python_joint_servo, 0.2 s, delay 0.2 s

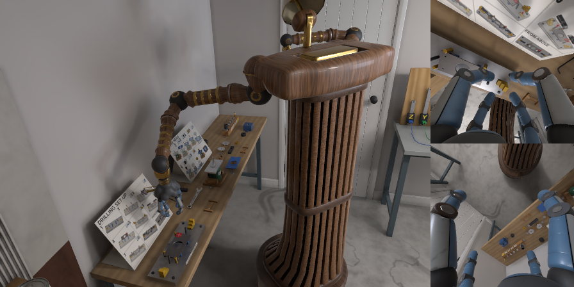R joints 62 104 -78 131 109 -90 25, 498 -229 531, 0 -1 -100, 71 71 -1, 195, tips 0 -110 179, 109 0 179, 0 109 179, -109 0 179. L joints 41 85 117 104 -80 -69 61, 105 770 164, 2 -7 -100, 88 48 -1, 55, tips 0 38 178, 37 0 179, 0 -37 179, -37 0 179. Torso joints 527. Base. Camera -1193 1048 1195, 82 -35 -46, -43 -90 -8
right.servo_j([1.088, 1.819, -1.354, 2.284, 1.898, -1.572, 0.437])
right.gripper.move(0.195)
right.move_thumb(0.000, -0.110, 0.179)
right.move_index(0.109, 0.000, 0.179)
right.move_middle(0.000, 0.109, 0.179)
right.move_ring(-0.109, 0.000, 0.179)
left.servo_j([0.711, 1.476, 2.034, 1.814, -1.396, -1.208, 1.061])
left.gripper.move(0.055)
left.move_thumb(0.000, 0.038, 0.178)
left.move_index(0.037, 0.000, 0.179)
left.move_middle(0.000, -0.037, 0.179)
left.move_ring(-0.037, 0.000, 0.179)
torso.move(0.527)
base.move(0.000, 0.000, 0.000)

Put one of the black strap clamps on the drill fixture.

right.servo_j([1.089, 1.819, -1.354, 2.286, 1.898, -1.571, 0.438])
left.servo_j([0.503, 1.500, 2.089, 1.901, -1.345, -1.150, 1.069])
left.move_index(0.037, 0.000, 0.178)
left.move_middle(0.000, -0.038, 0.179)
left.move_ring(-0.038, 0.000, 0.178)
